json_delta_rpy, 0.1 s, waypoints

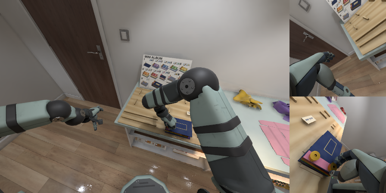R 418 -167 70, 0 -1 -100, -57 -82 1, 15, tips 12 23 104, 20 53 105, 5 49 104, -9 36 47. L 458 248 117, -1 1 -100, -100 -1 1, 81, tips 13 25 94, 18 -104 95, 4 -105 96, -11 -105 93. Base. Camera 136 -1 616, 71 -4 -71, -6 -100 0

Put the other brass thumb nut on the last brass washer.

{"right": {"position": {"x": -0.1, "y": -1.4, "z": -0.2}, "rotation": {"roll": 0.2, "pitch": 0.2, "yaw": -16.2}, "grip": 0.01, "thumb": {"thumb_x": 3.9, "thumb_y": 17.3, "thumb_z": -5.3}, "index": {"index_x": -1.3, "index_y": -7.2, "index_z": -2.3}, "middle": {"middle_x": 0.0, "middle_y": -5.6, "middle_z": -2.9}, "ring": {"ring_x": 0.0, "ring_y": 0.1, "ring_z": 0.0}}, "left": {"position": {"x": -0.4, "y": -0.5, "z": 0.4}, "thumb": {"thumb_x": -0.1, "thumb_y": 0.6, "thumb_z": -0.1}, "index": {"index_x": -0.1, "index_y": 0.7, "index_z": -0.3}, "middle": {"middle_x": 0.0, "middle_y": 0.0, "middle_z": -0.1}, "ring": {"ring_x": 0.1, "ring_y": 0.8, "ring_z": 0.7}}, "base": {"forward": -0.1, "left": 0.0, "turn_left": 0.0}}
